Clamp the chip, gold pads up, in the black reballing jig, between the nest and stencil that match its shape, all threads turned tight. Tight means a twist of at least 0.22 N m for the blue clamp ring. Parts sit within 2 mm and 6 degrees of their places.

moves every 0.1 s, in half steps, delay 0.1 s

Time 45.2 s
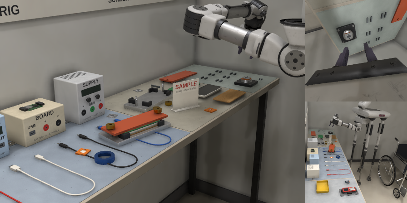C519 R602591675496585552417468546046e532542582

R424500393525484504500e445506367
R419500390500482503500e461496375
R415502389477480500500e478480386
R412504386460480496504
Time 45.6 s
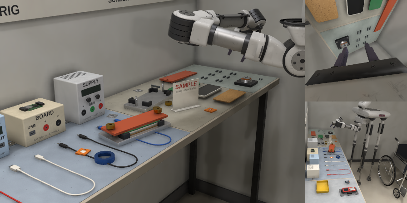C519 R586590653487577563413461531051e523542555

R413502385452480493500
R413500385455480492500
R414500386462480490500e505494397
R414500386466480491503e510496391
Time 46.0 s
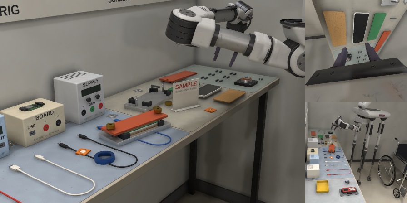C519 R565590627484593533407474526055e523539533

R414500386473480492500e519504390
R415500389478482493500e524512389
R415502389482482493500e531518387
R416500390487482497504e540518389
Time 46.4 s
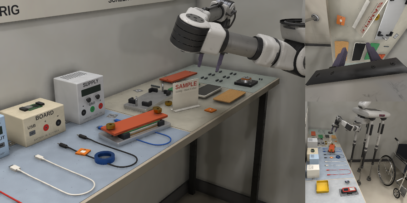C519 R549590607485597518403482518058e528542509

R416500390492482501500e550518386
R417500388495482506500e559520391
R417500388497482510500e565522399
R416500390499482514503e572524404
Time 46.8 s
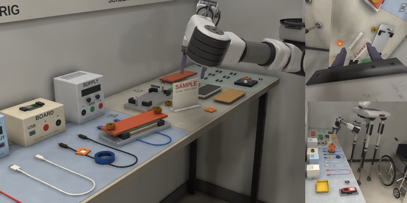C519 R532590585481597511402480506062e539546486

R415500389499482520500e578520411
R415500389500480526500e583522415
R416500387499480530500e584522426
R414500386497480536504e584524436
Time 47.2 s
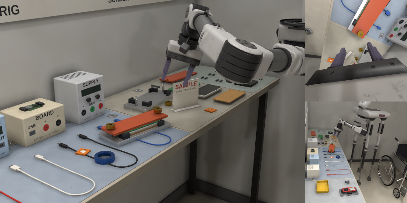C519 R512590559463592508407463491065e556551468

R412500386496480543500e584530442
R412500386494480546500e581536449
R413498388495480539500e571526462
R415500389493480528504
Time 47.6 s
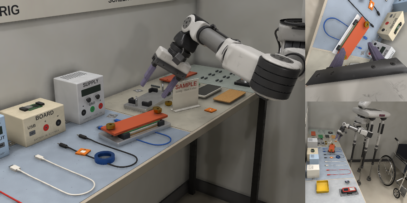C519 R494590536437578498424438480069e573558458

R416498390494480508500
R418500394499482489500
R422504399505484465500
R428512410510484449500
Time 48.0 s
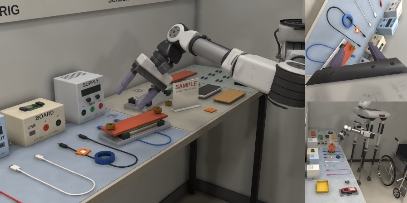C519 R478590516439579490426439472073e574558457

R442530428514488444500e430478536
R455550447515490443503e425494543
R473566466513494449500e431510542
R487572484511496457500e442522538
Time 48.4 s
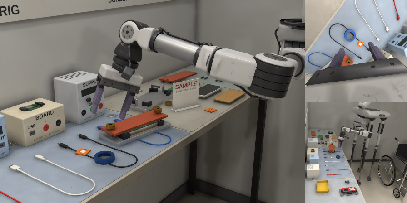C519 R467598502476597494411476462073e559556466

R495572496508498468500e458524530
R500568500506500477500e470528522
R500560500504500485500e482528513
R499548502e492524507
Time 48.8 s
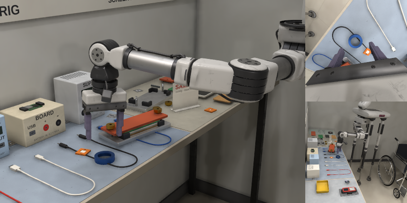C519 R466612501498600499408498461076e552562471

R500540500e500518500
R500524500500500500500e500512500
R500512500e500504500
R500504500
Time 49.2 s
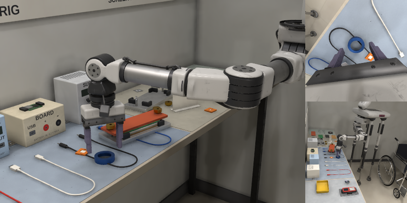C519 R466620501500600500408500460076e552565471

hold
hold
hold
R498512503500500500497
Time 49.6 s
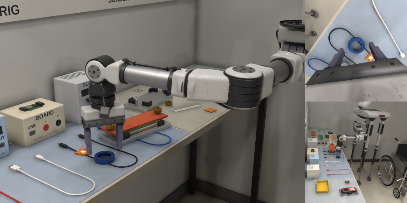C519 R466620501500600500408500460076e552564471

R497524508500500500493
R497530508
R499526504
R500522500
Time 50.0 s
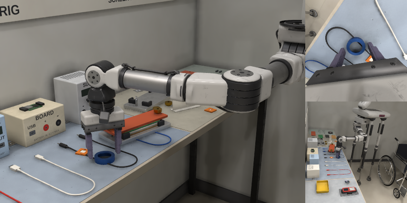C519 R466626502500600500408500460069e551567471

R500518500
R500512500
hold
hold
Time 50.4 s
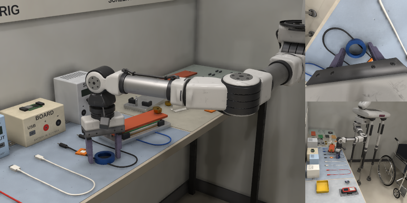C519 R466628502500600500408500460069e551569471

R500500500500500500483
hold
hold
hold
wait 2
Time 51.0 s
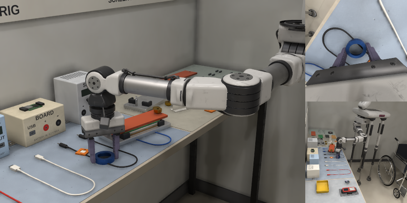C519 R466628502500600500408500460056e551569471

hold
R500500500500500500495
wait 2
R500478500
R500454500500500503500
R500428500497500513500
R500414500494500523500e530458475
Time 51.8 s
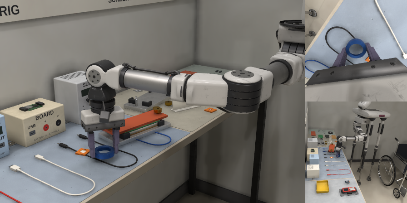C519 R466620502496600499408496460056e553566470

R502404501490500538500e550452463
R502402504487500548500
R512410517488496557500
R524418537490494561500
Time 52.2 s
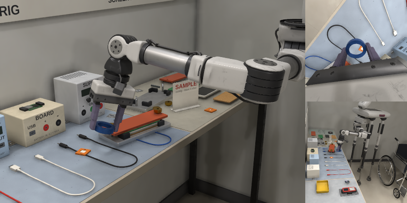C519 R466600504464593491415464461056e564558462

R546444565498490560500
R562468585506488553500
R576490601518488535500e526532487
R581498607525488517500e500528500
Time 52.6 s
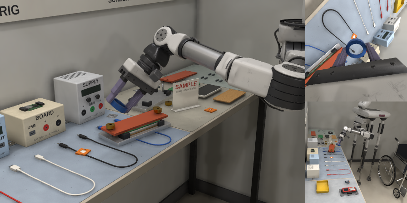C519 R479591519434574490438438452056e575562457

R584502610531488499500e476524511
R584504613533488488500e457518519
R586504614534486471500e434502535
R589504617531484458500e414494547
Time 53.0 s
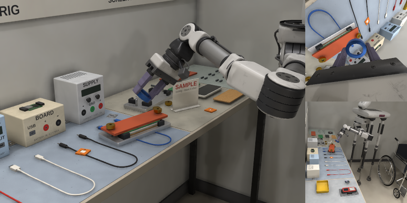C519 R496591542439579501440455434056e567565460

R589504617527484453500e406484561
R589506617522484453500e404486567
R588500614517482460500e414452572
R588500614515480466500e422444576
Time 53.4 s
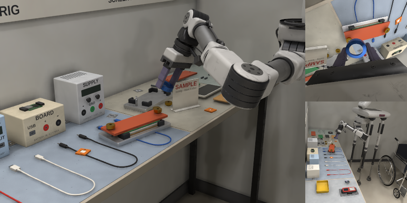C519 R517592567467594509441487420056e549560473

R588500614514478470500e424454586
R587500612511478473500e424468596
R587502612509480479500e428472604
R587500612511480483500e436474613
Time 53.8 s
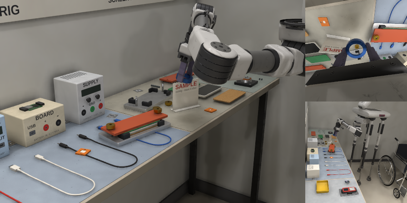C519 R533592587480597511452500412056e534552492

R587500612513478487500e444478616
R585500611515478491500e452478618
R585500611518478494500e462476618
R585500611524478496500e472482618
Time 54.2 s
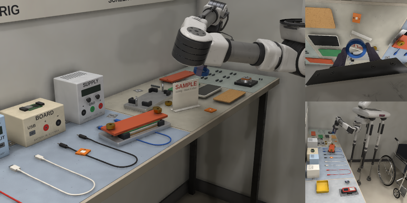C519 R550592609484597518466512407056e524546516

R585498611529480495500e479498619
R587500612532480495500e484510620
R586500614539480493500
R587500615545482492500
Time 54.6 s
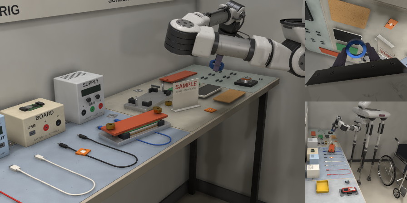C519 R568592632483592536481533408056e521547541

R587498615550484489500
R587498615551486484500e510538603
R587498615539486477500e520536610
R585498611518486474500e533528623
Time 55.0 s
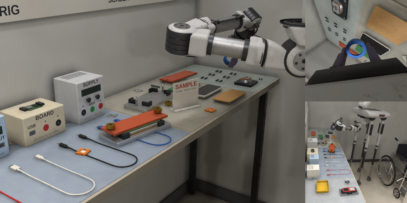C519 R587591655487578561497562421056e523553563

R579500606487486472500e550510637
R572502598463484473500e566490639
R567510586447484476500e583482637
R560524573442486482500
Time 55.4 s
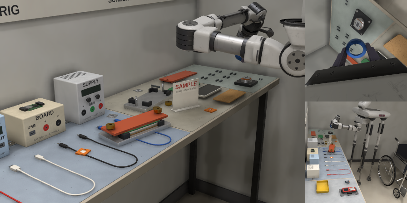C519 R602593675497591542516542411056e536553591

R546546555445488489500e589500607
R531564538451492494500e578508582
R515570520464494497500e555516554
R504570508473498499500e535528533
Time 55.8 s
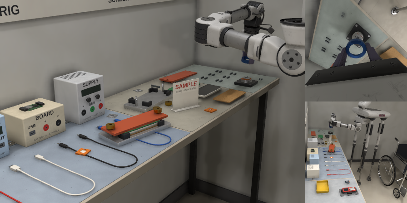C519 R610604683500600507524507403056e552554609

R499562502484500500500e518530516
R499550502e508526509
R500536500e498514499
R500526500e497512498
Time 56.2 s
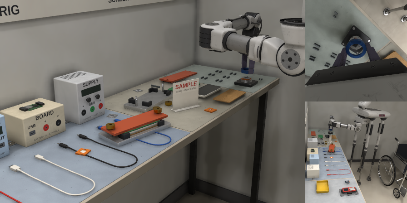C519 R610616683500600500524500403056e555559611

R498514499e497506498
Re498500499
hold
hold
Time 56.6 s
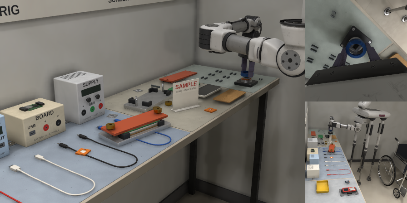C519 R610617683500600500524500403056e554560611

hold
R500502500
R499506502498500499500
R498510503497500500500
R498510503
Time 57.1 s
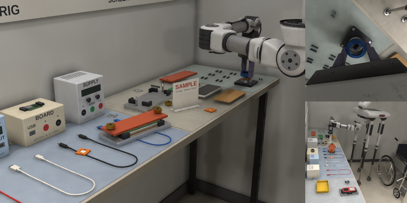C519 R610618684500600499524499403056e555561612

R499510502
R500510500
R500510500
R500510500
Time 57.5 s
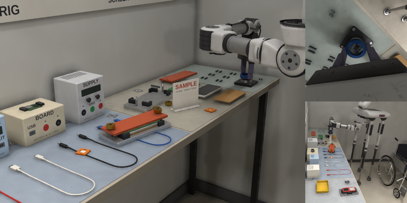C519 R610620684500600499524499403056e555562612

R500508500
R500508500
R500508500
R500508500
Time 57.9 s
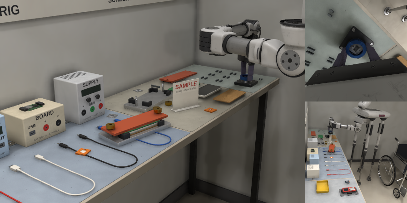C519 R610622684500600499524499403056e555563612

R500508500
R500500500
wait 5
R500502500
R500504500500502500500
R500504500500520500500
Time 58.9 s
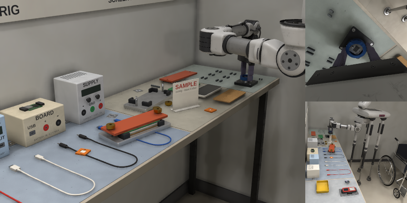C519 R610622684500600499523499403056e555563612

R500504500498544499500
R500504500497576500500e502500501
R500504500497600500500
R500504500497614500500e502498501
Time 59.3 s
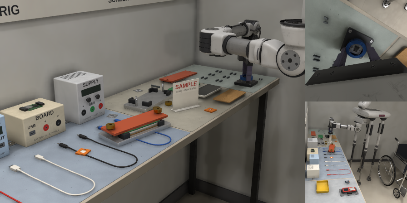C519 R610622684500600499485499401056e555563612

R500504500498616499500
R500504500498616499500e499498502
R500504500497616500500
R500504500499616502500
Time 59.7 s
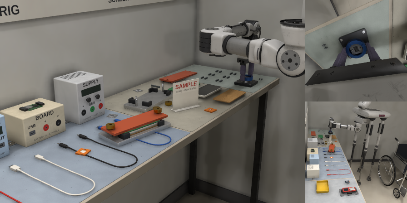C519 R610622684500600499413500452056e555563612

R500504500499616502500e500500500
R500504500497616500500
R500502500497616500500e502496501
R499502502497614500500
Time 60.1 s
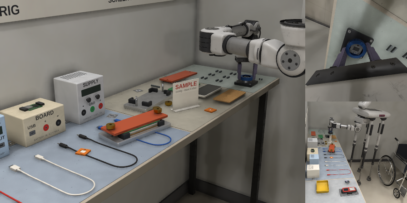C519 R610622684500600499402500521056e555563612

R499502502500614500500e499498502
R499502502500614500500
R500502500500616500500e499498502
R500502500500614500500
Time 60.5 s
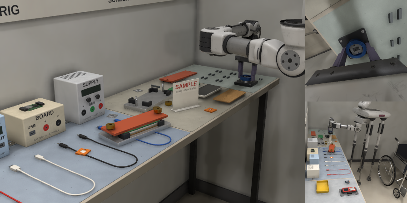C519 R610622684500600499448501585056e555563612

R499502502497614500500e500498500
R499502502497614500500
R499502502497614500500e500498500
R499502502498614499500
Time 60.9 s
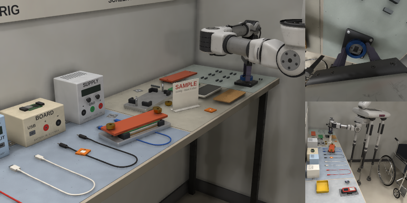C519 R610622684500600499527501596056e555563612

R499502502498614499500e499498502
R499502502497614500500
R499502502497614500500e502498501
R499502502499616502500
